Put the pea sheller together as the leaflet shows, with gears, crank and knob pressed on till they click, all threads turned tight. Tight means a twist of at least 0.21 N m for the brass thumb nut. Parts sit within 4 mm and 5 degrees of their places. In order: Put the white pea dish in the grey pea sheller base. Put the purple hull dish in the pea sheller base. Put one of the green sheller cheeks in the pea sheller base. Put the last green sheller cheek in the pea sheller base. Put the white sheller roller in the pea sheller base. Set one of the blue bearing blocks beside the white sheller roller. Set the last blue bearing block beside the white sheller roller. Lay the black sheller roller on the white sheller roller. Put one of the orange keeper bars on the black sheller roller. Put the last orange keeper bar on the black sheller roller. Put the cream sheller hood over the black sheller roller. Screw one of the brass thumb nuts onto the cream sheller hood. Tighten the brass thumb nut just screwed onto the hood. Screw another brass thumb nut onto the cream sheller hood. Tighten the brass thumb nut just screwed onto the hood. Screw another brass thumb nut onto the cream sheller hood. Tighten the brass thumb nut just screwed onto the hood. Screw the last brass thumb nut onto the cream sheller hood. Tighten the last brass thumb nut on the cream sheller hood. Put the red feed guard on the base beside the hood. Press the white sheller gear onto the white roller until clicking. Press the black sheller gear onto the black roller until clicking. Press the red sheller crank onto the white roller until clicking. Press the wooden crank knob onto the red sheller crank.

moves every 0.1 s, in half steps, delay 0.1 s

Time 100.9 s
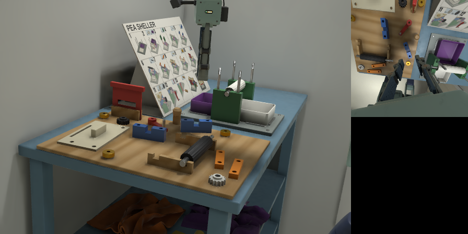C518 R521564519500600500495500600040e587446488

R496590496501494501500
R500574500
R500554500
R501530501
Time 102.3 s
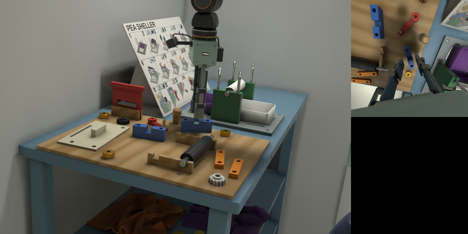C518 R520585519500600499493501600040e577454495

R500536497
R500522500
R500510500
hold
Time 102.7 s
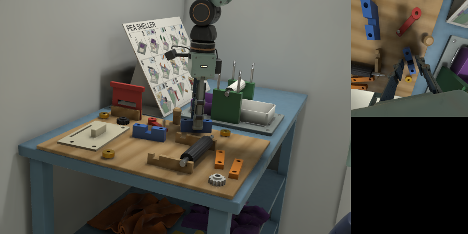C518 R520592519500600499494501600040e574457497

hold
R500500500500500500460
hold
hold
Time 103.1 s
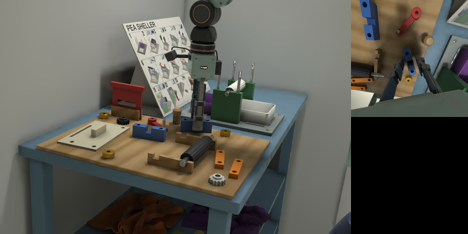C518 R520592519499600499494501600037e574457497

hold
hold
hold
hold
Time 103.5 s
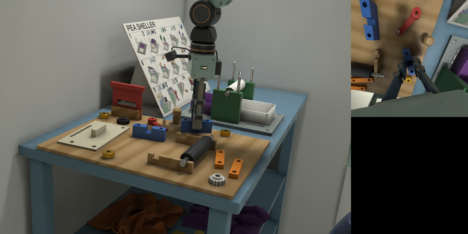C518 R520592519499600499494501600019e574457497

hold
R500488500
R500472500
R500446500
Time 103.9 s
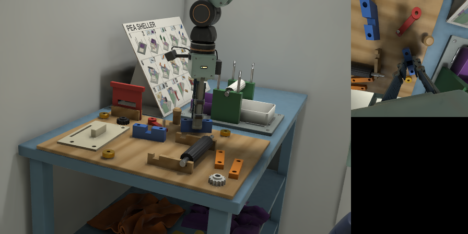C518 R520590519500600499494501600019e575455496

R500422500
R499404501
R501396504
R508398512499502499500
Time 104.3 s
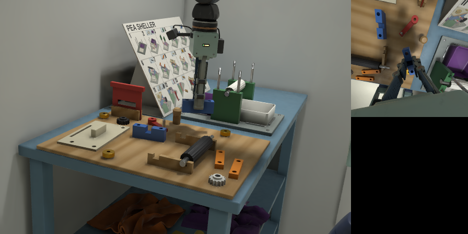C518 R520572519499600500494500600019e585448490

R514398525499506499500
R527414545500512500500
R539434564500514500500
R550458579499518499500
